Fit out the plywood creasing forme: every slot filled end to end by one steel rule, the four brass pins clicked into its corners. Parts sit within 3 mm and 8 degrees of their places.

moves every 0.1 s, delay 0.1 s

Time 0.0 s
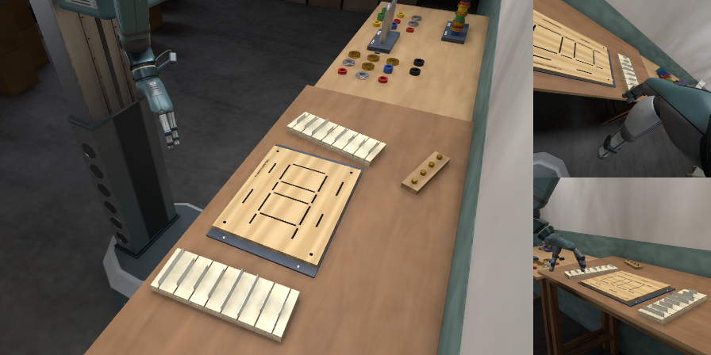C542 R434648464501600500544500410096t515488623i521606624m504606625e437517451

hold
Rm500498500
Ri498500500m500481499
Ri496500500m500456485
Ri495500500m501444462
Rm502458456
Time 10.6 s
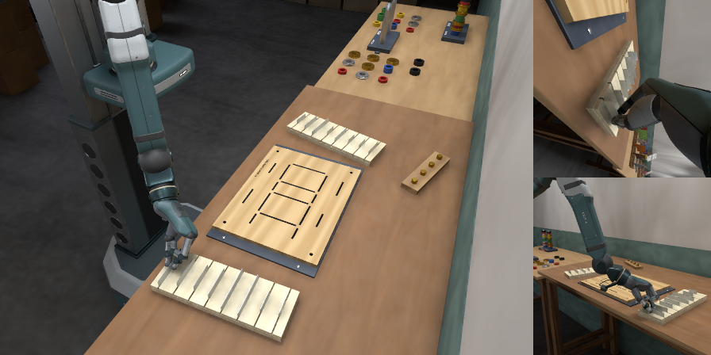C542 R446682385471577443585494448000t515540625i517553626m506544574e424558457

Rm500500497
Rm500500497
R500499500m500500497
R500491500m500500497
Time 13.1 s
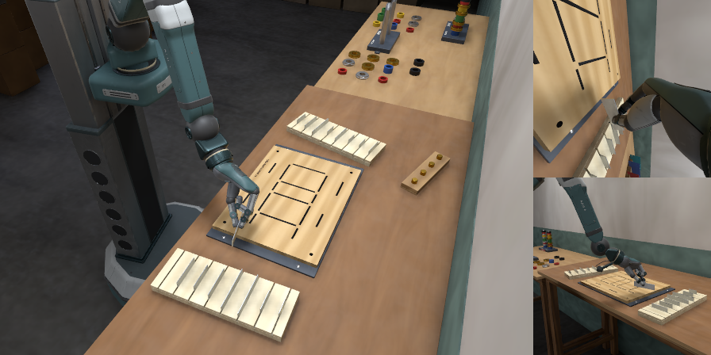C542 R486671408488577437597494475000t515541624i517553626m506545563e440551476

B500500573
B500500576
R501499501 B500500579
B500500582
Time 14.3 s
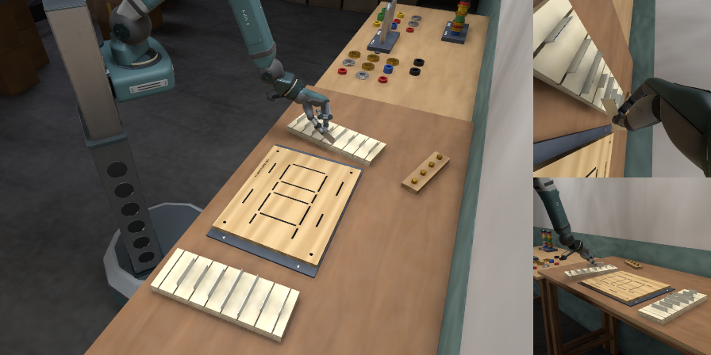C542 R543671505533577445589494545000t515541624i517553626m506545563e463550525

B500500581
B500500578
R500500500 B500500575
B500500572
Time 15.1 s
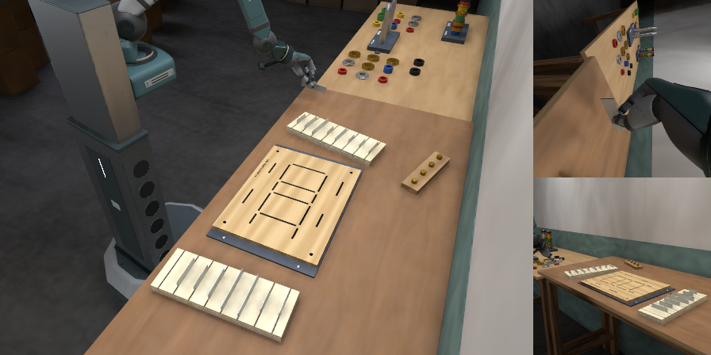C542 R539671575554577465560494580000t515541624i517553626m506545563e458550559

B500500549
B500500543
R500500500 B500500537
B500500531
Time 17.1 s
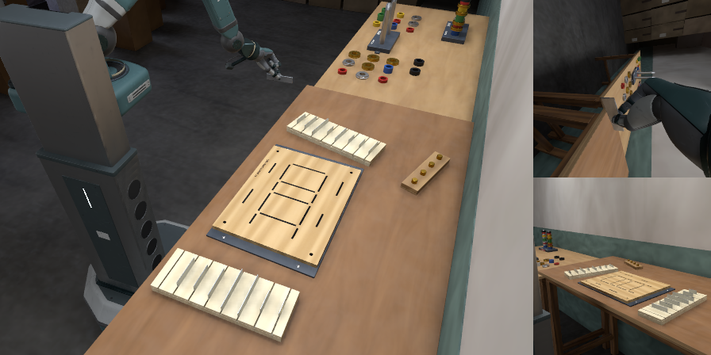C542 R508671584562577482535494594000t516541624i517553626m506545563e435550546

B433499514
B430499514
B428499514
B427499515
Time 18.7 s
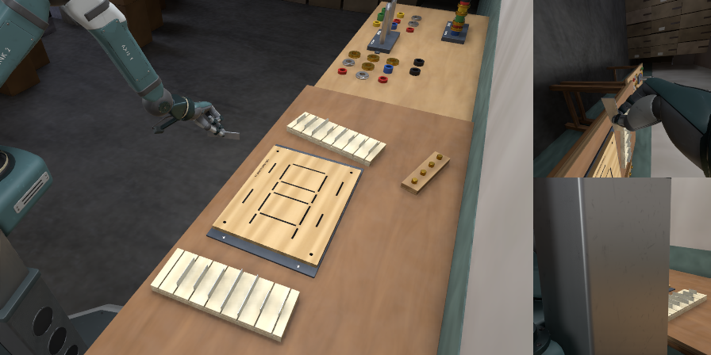C542 R465671496564577492520494598000t516541624i517553626m506545563e399550445

B469500508
B475500506
B482500504
B490500503
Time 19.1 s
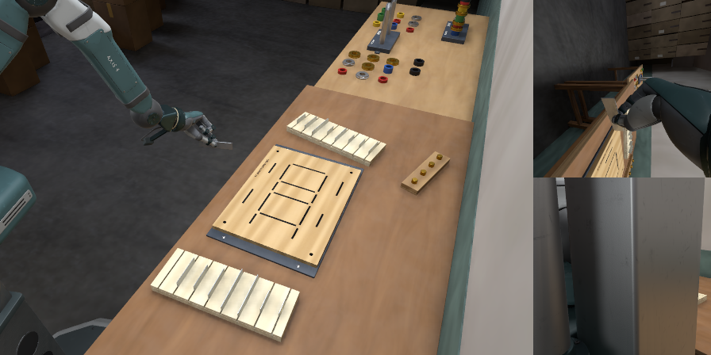C542 R460671483564577493518494598000t516541624i517553626m506545563e395550433

hold
hold
hold
hold
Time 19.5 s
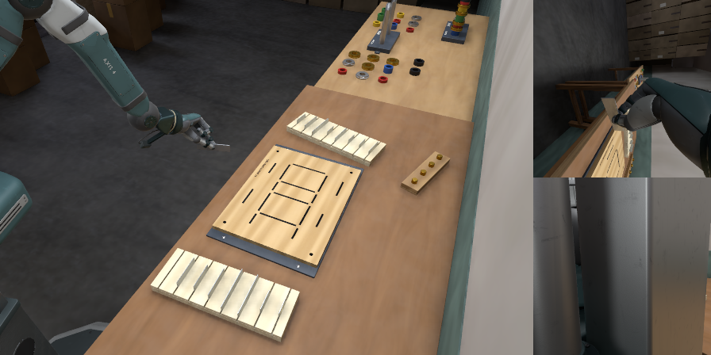C542 R459671481564577493517494598000t516541624i517553626m506545563e394550430

R501500499
R509500499500502500500
R520500498501503500500
R533499496501505500500
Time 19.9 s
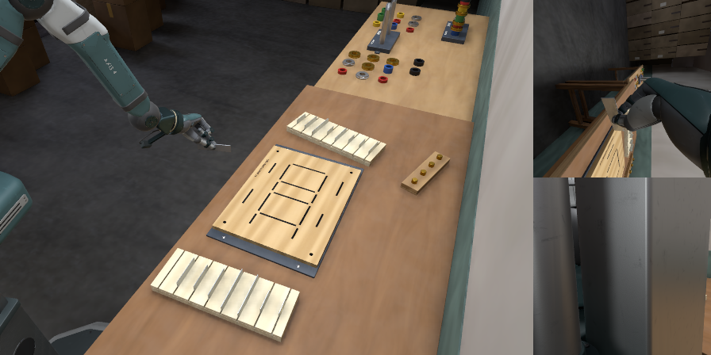C542 R459671481564577493517494598000t516541624i517553626m506545563e395551430

R542500494501507501500
R550500493501508501500
R553499492501508500500
R555499492501507500500
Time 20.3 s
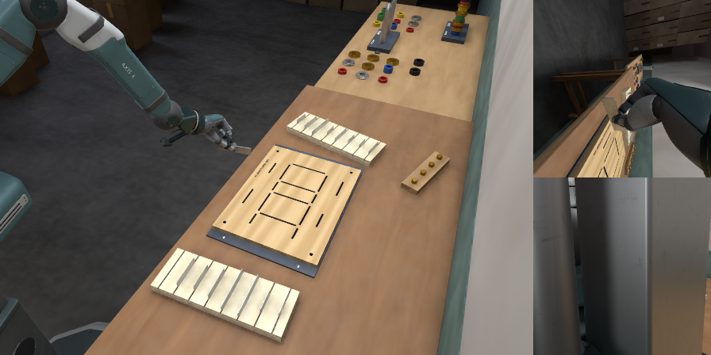C542 R477671479562578488527493596000t516541624i517553626m506545563e401556428

R555499492502507500500
R555499492502507499500
R555499492502506499500
R554500492502506500500
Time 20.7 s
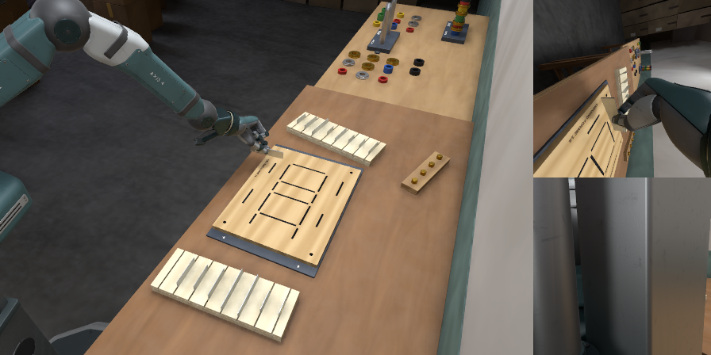C542 R501671475560578483537491592000t516541624i517553626m506545563e410565426

R552502492502506500500
R545507494501505499500
R536511495501503499500
R522515497501502499500
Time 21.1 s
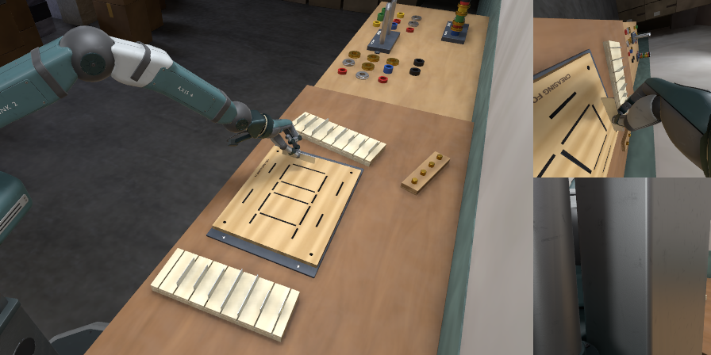C542 R522672472558579480545489589000t516541624i517553626m506545563e418579424

R509516499
R502511501500500500500
hold
hold
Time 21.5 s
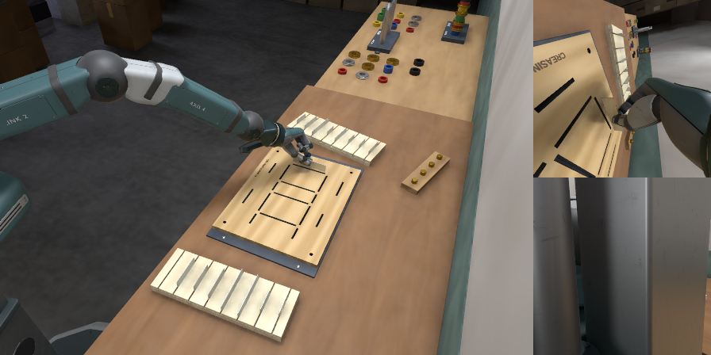C542 R529678471558579479547489588000t516541624i517553626m506545563e421589424

hold
hold
R499500500501499497500
R498501499501499495500t501510497i502487495
R498501499501499495500
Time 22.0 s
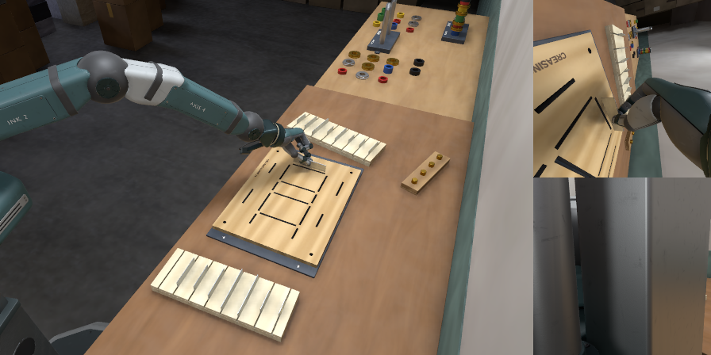C542 R528678472560578479546488588000t516541624i517553626m506545563e421588424

R499502500500499495500
hold
R499503500500500499500
R500503500
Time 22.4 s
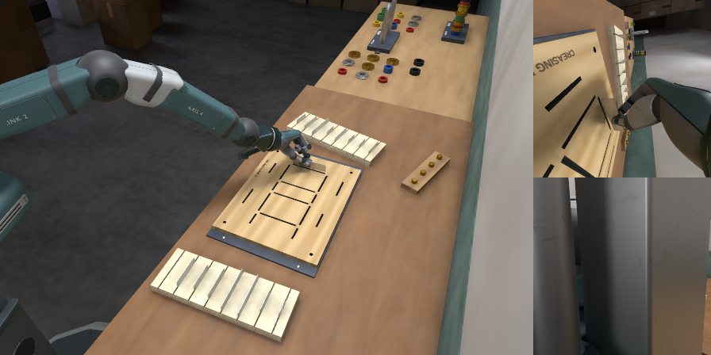C542 R528679471565574481544484588000t516540625i517552625m506545563e421588424

R500505500
R499503500
R498502500
R499502501
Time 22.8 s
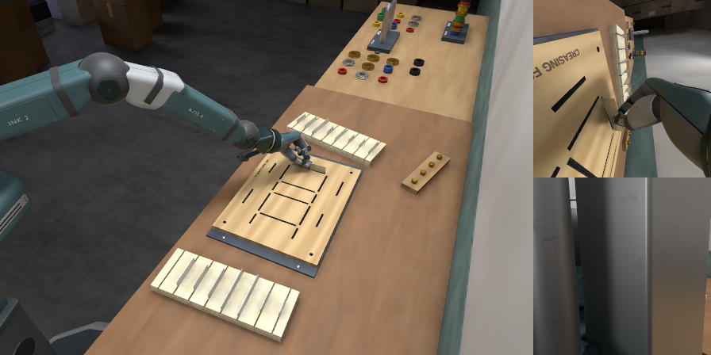C542 R528681471565574481544484588000t516540625i517552625m506545563e421589424

R500504501
R500505500t502512496
hold
R500501500
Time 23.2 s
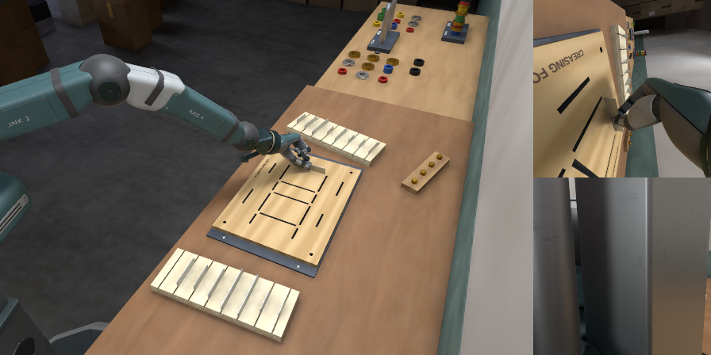C542 R528682472565574481544484588000t515541624i516552625m506545563e421591424

hold
R500500500
hold
Rt502508497i502491496
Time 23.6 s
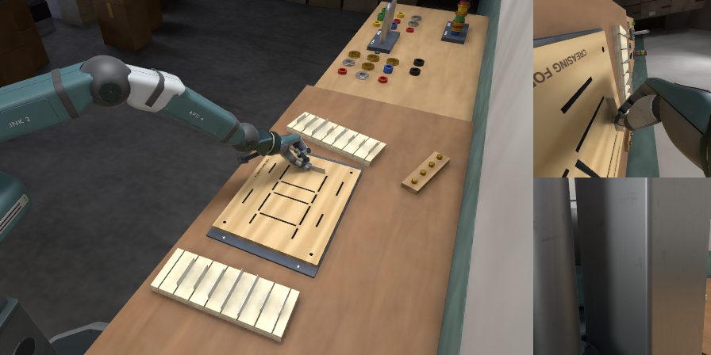C542 R528683472565574481544484588000t516541624i516552626m506545563e421591424

R500499500t501503499i501497499
Rt500499500i500501500
R500499500t500497500i499503500
Rt500495500i499505500
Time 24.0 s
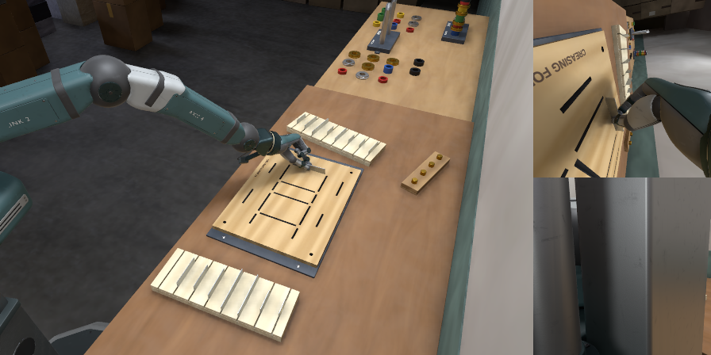C542 R528682472565574481544484588000t516540624i517554626m506545563e421591424

Rt500493500i499507500m500498503
Rm500497505
Rt499497500i499503500m500500506
R500499500i500501500m500500504
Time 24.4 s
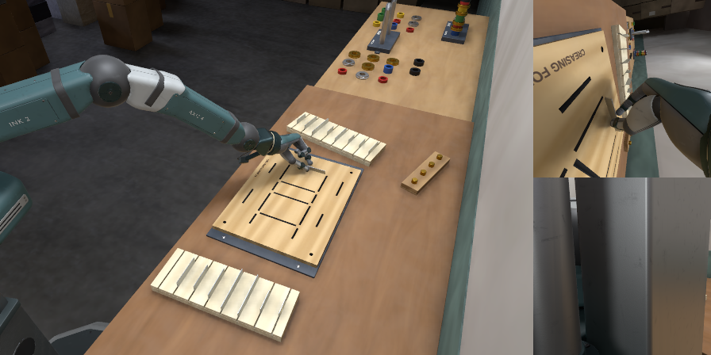C542 R528682472565574481544484588003t516533625i516560626m507543566e421591424

R499494500
R499488500m500500502
R500483500m500500502
R500480500m500500502
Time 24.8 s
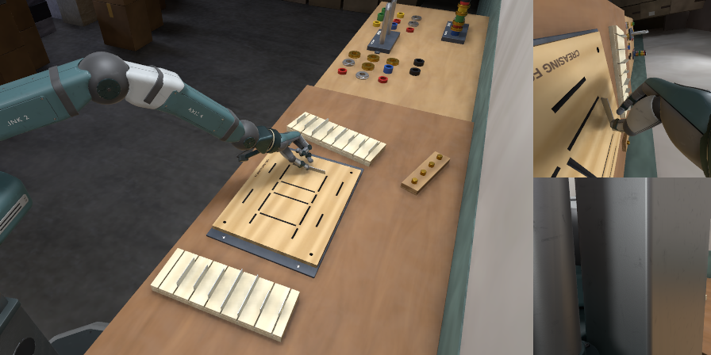C542 R528680472565574481544484588004t515533624i516561626m507543570e421589424

R500480500m500500502
R500483500m500500502
R500490500m500500502
Rm500500502
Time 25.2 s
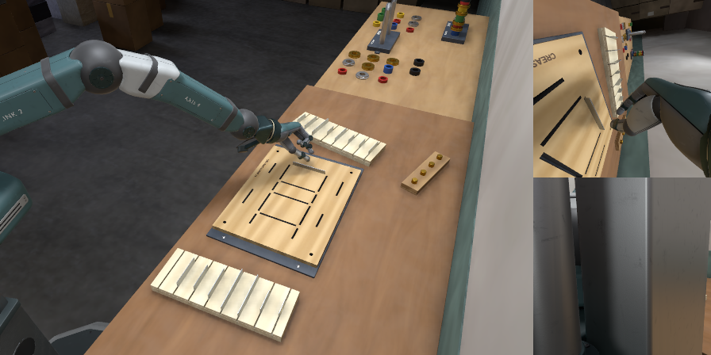C542 R528672472565574481544484588004t515533625i516561626m507543572e420583423

hold
hold
B503500497
B511500489
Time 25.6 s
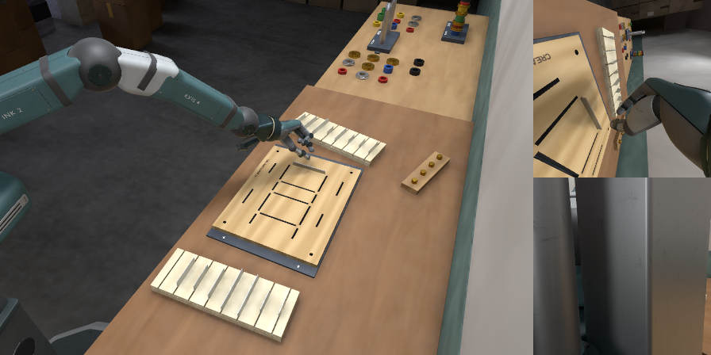C542 R528671472565574481544484588004t515533624i516561626m507543574e420582423

B523500478
R501501501 B535499466
B546498456
R501501499 B554497448
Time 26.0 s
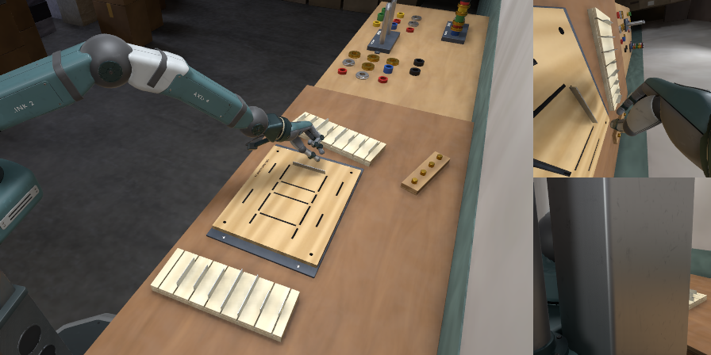C542 R537671468563574476551484585004t515533625i516561626m507543574e424582428

B560497443
B564496439
B566496438
B565496439
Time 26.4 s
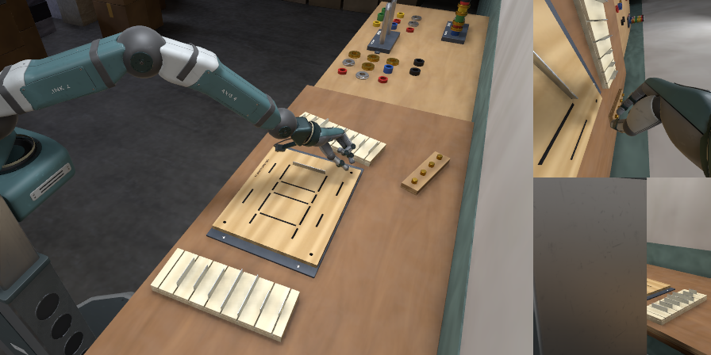C542 R554671460559574467563484576004t515533625i516561626m507543574e438582437

B561497443
B555497448
B547498456
B538498465
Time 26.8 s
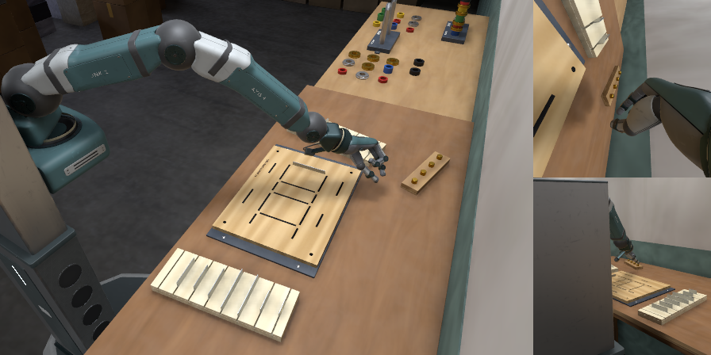C542 R572671448552574457575484564004t515533625i516561626m507543574e454582446

B526499475
R499499500 B514499487
R499499501
hold
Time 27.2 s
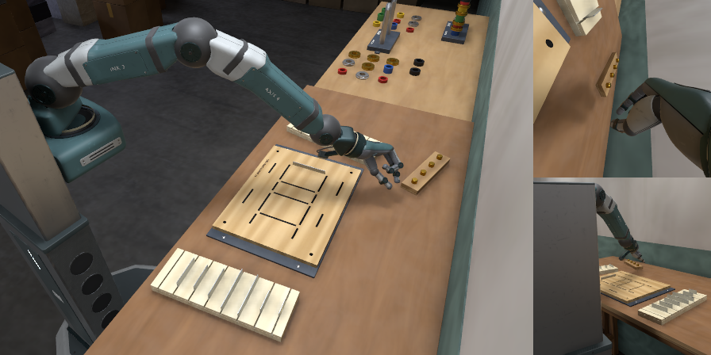C542 R580671441548574453580484558004t515533625i516561626m507543574e461582449

hold
hold
hold
hold
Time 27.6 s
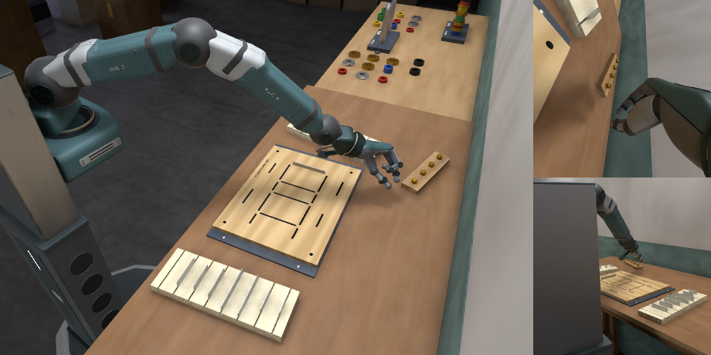C542 R580671441549574453580484558004t515533625i516561626m507543574e461582449

R498499505503501500500 B500500500
R496499511507503501500
R494499517511505501500
R493499521514506501500
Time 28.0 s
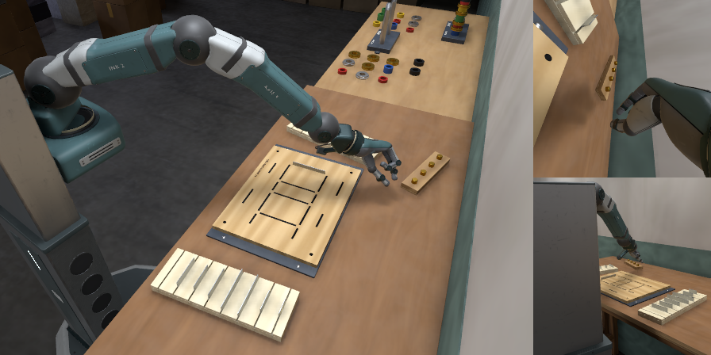C542 R579671445547577457582481554004t515533625i516561626m507543574e461581450

R492498524516507502500
R492499526517507503500
R492499527517507503500
R491499526517507502500
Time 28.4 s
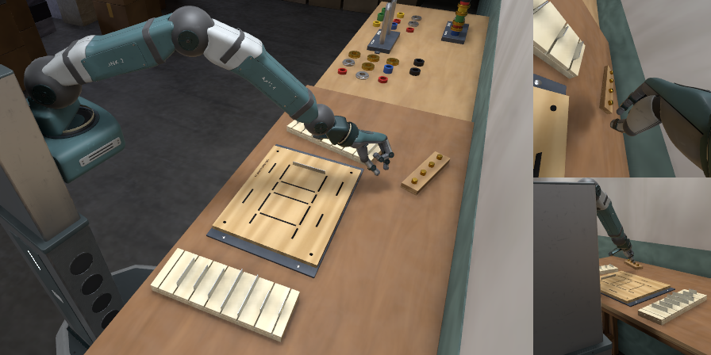C542 R575671454541586470587473542004t515533625i516561626m507543574e460578453

R491499526517508502500
R491499526517508503500
R491499527517508504500
R491500527516508504500
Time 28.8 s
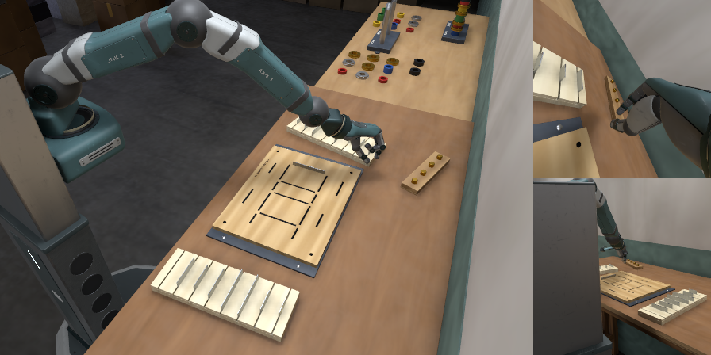C542 R571671467535593491592468522004t515533625i516561626m507543574e459575457

R491500527516508504500
R491500527516508504500
R491500527516508504500
R491500527516508504500
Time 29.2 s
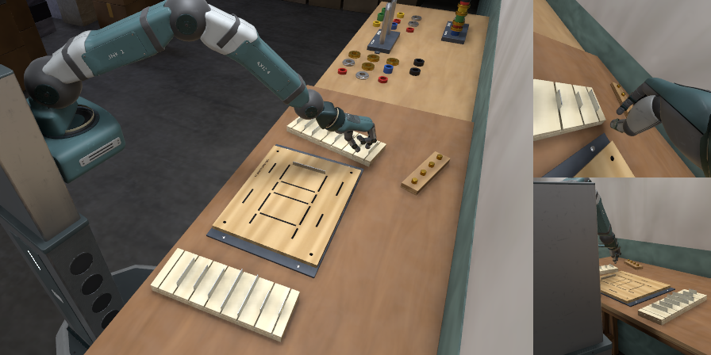C542 R567671479529595510595470503004t515533625i516561626m507543574e458573461

R491500527516508504500
R491500527516509505500
R491501527516509505500
R490501527516509505500
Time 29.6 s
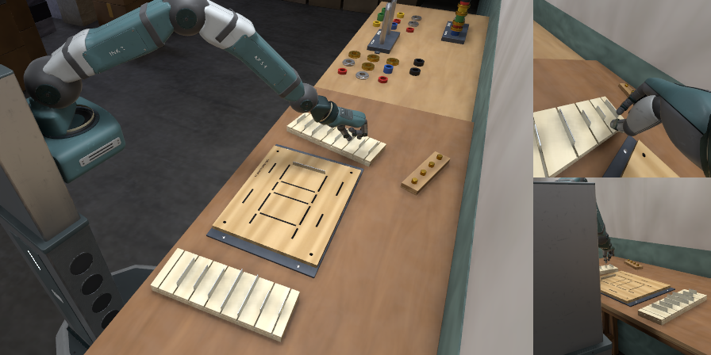C542 R563671491525592530596479484004t515533625i516561626m507543574e456572465

R490501528515508505500
R491501527514508505500
R492504524513508505500
R493507520511507505500
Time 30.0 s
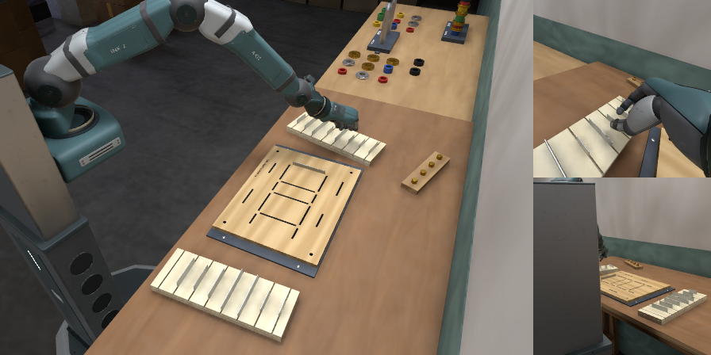C542 R559671503523585546595491469004t515533625i516561626m507543574e455571469

R495511515508505503500
R497513510505503502500
R498509504
hold
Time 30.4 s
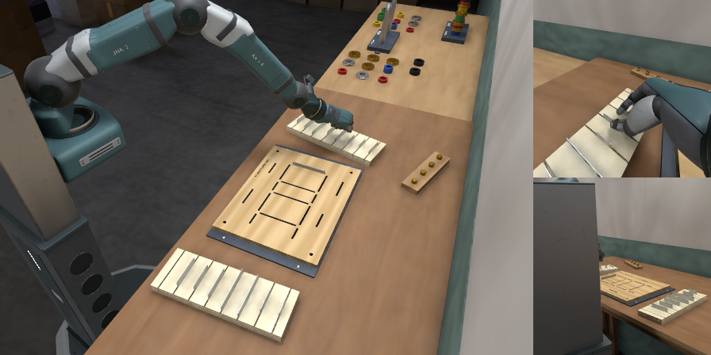C542 R557675509523581554593499462004t515533625i516561626m507543574e456574472

R500500500
hold
R500501500
R500506500
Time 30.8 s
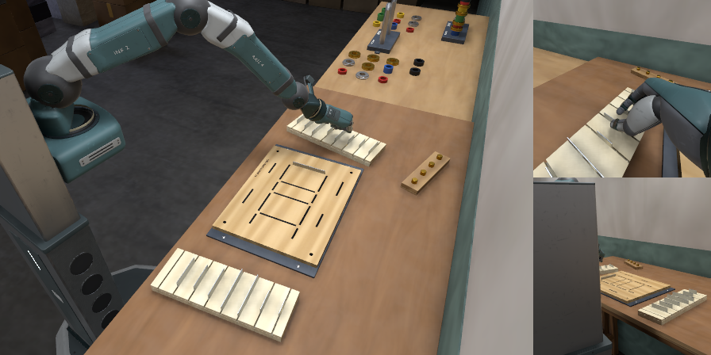C542 R557676509523581554593499462004t515533625i516561626m507543574e456574472

R501511500
R501513500
R501511499
R500506499
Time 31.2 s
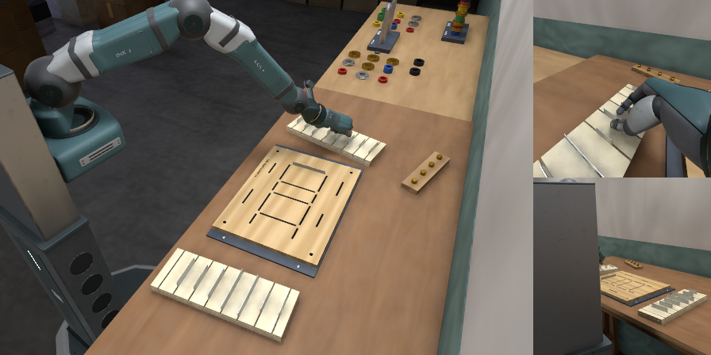C542 R557680509523581554593499462004t515533625i516561626m507543574e457577473

hold
hold
Rt500506500i500494500
R500500500
Ri500494500
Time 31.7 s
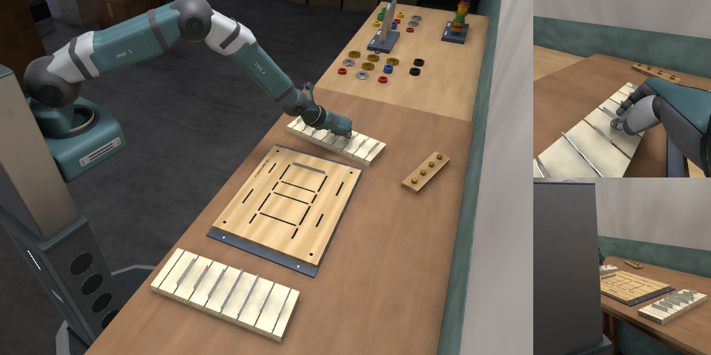C542 R557681509523581554593499462003t515534625i516560626m507543574e457578473

Rt500505500i501494500
Rt500505500
Rt500501499
Rt501505498i501493498m500501499
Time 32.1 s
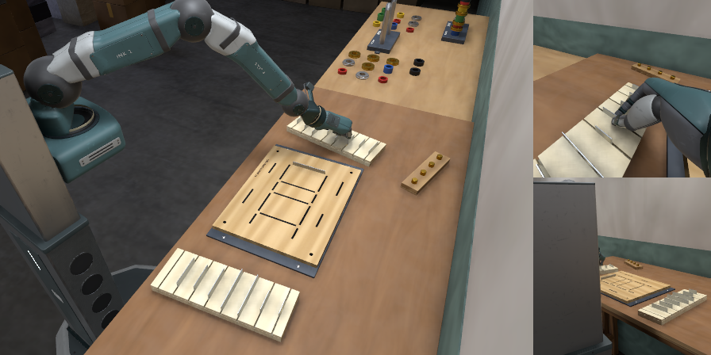C542 R557681509523581554593499462000t515539625i516554626m507543574e457578473

Rt501509496i502489496m500500497
Rt501513495i502488495
R500495500m500500497
R500486500t501513496i502488495m500500497
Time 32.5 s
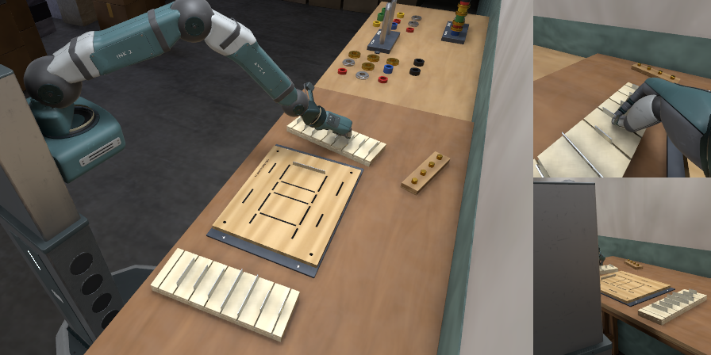C542 R557681509523581554593499462000t516540624i517553626m507543571e457578473

R494478495m500500497
R483476486500501500500t501511496m500500497
R473480477500503501500
R465489470500503501500m500500497
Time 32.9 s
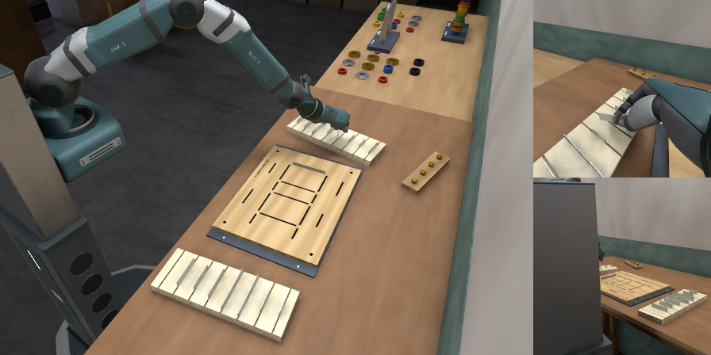C542 R553672505524581553592499461000t514541624i517553626m507543568e454570471

R461497466499504502500
R460500464499504502500m500500497
R459500464499505502500
R459500464500505502500
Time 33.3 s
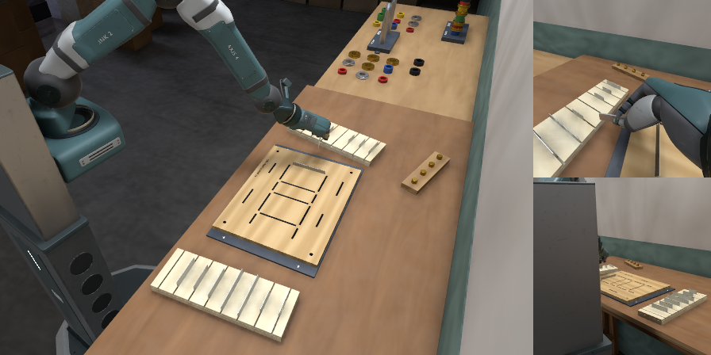C542 R536671490525582551589500455000t514541624i517552626m507543565e448558465

R459501464500505501500t503511497m500501499
R460503464499505501500
R464506467499505502500
R469509473500505502500
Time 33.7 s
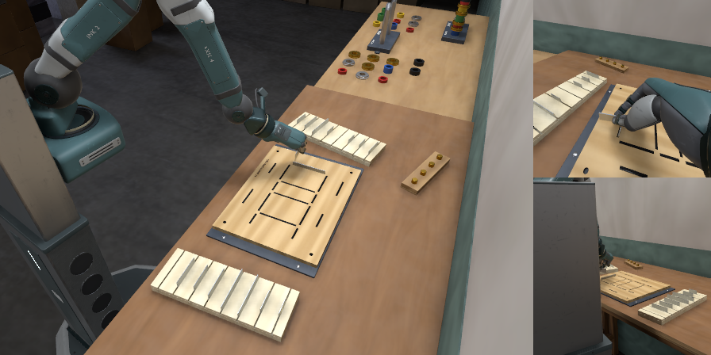C542 R521671476528582549586501449000t515541624i517553626m507544563e443549459

R478513480500504501500
R488516488
R495513495
R499507499
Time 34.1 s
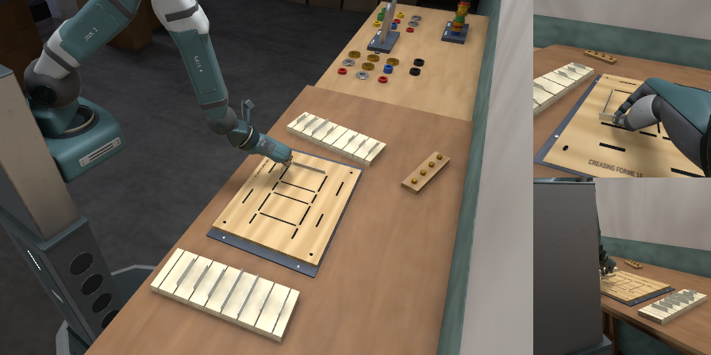C542 R511677468530583547583502444000t515541624i517553626m507544563e444550455

hold
hold
R499501499501502499500
R499502498503503498500
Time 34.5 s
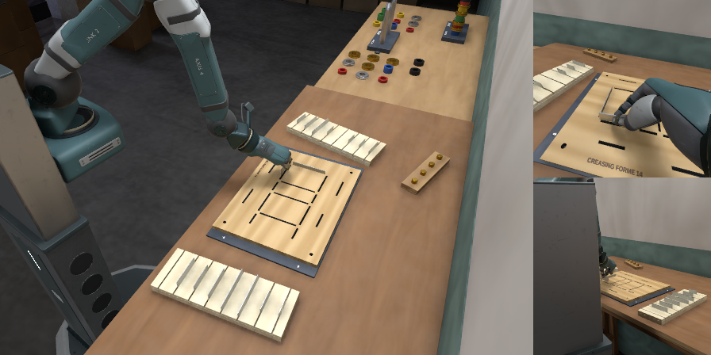C542 R511678467530583547583502444000t515541624i517553626m507544563e445551455

R499503498503503497500
R499503498503503497500
R499503499
R499503500
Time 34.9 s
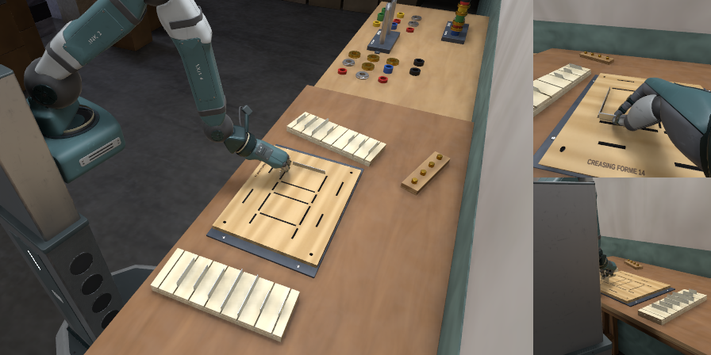C542 R511679467535580549581501441000t515541624i517553626m507544563e446553455

R500503500
R500504500
R500503499
R499502499
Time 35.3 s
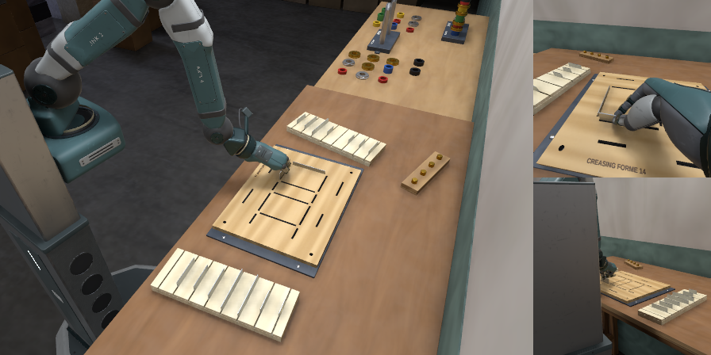C542 R511680467535580549580501441000t515541624i517553626m507544563e447554455

R499502499
R500504499t504511496m500501499
R501504500
R500504501
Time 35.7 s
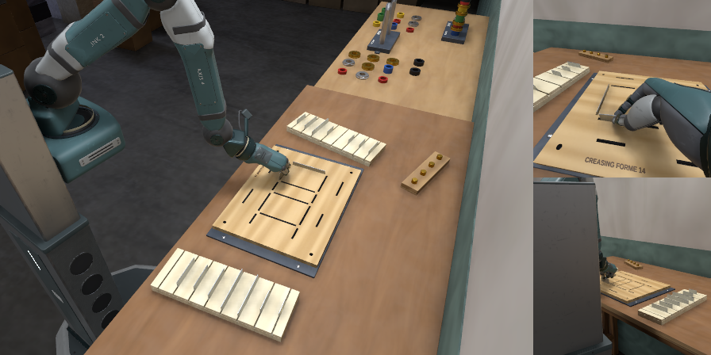C542 R511682466535580549580501440000t515541624i517553626m507545563e448555455

hold
hold
R500496500
R500491500500500499500
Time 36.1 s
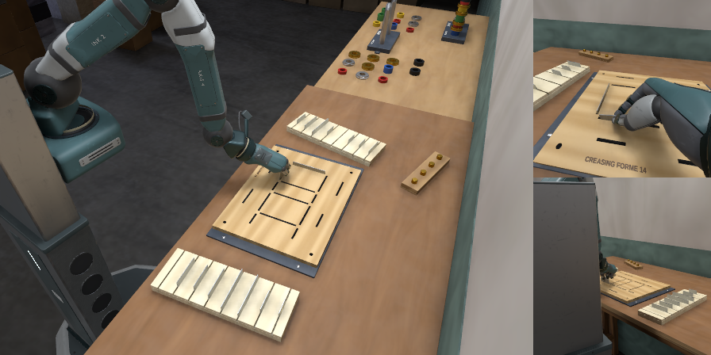C542 R511682467535580549580501441000t516541624i517553626m507545562e449556455

R500490501501500497500
R500493502501500495500
R500497502501500495500
R500500502501500496500
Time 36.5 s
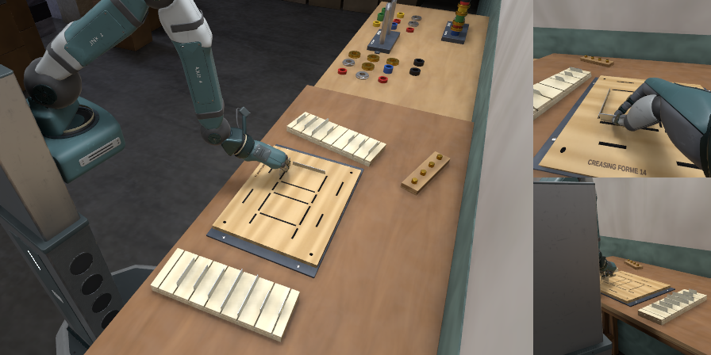C542 R511679467539577550580498440000t516541624i517553626m507545562e447554455

hold
R500500501500500499500
hold
hold
R500500500500500502500
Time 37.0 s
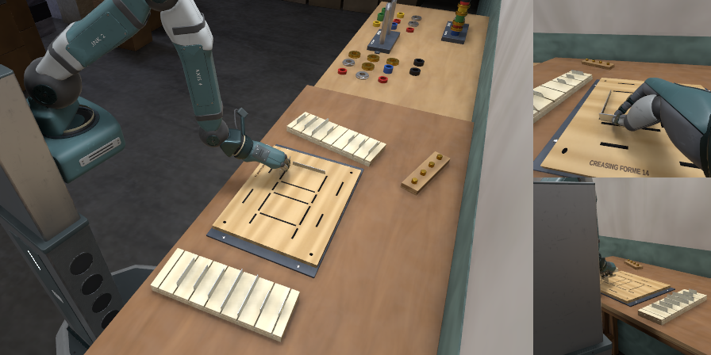C542 R511679467541576550580496440000t516541624i517553626m507545562e448556455

R500499499499500504500
R501499499499499505500
R501500499499499505500
hold
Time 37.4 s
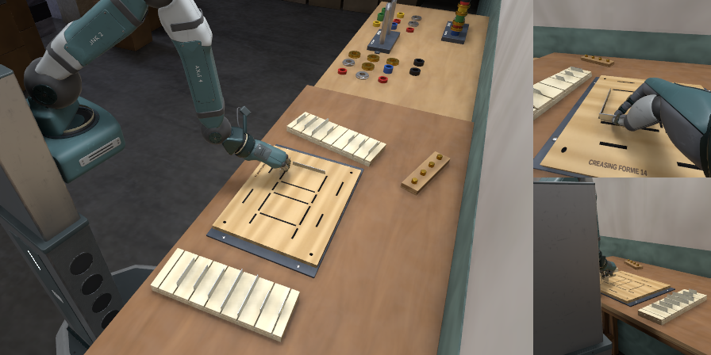C542 R511679467537579550581500441000t516541624i517553626m507545562e447554455

R500502500
R500504500500500500500
R500505500
R500503501
